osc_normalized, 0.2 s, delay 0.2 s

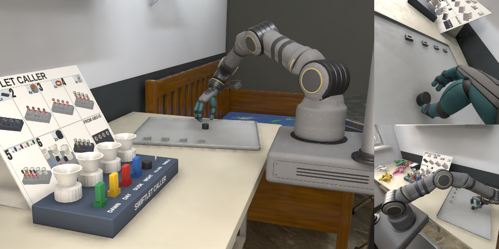R 466 -308 46, 0 0 -100, 64 77 0, 38, tips 13 14 105, 20 65 106, 6 64 106. Base. Camera 68 1139 395, 30 -92 -24, -95 -31 1

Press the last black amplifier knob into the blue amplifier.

[-0.002, 0.001, -0.038, 0.000, 0.000, 0.000, 0.38, 0.000, 0.013, 0.000, 0.000, -0.013, 0.000, 0.000, -0.019, 0.000, 0.000, 0.000, 0.000]
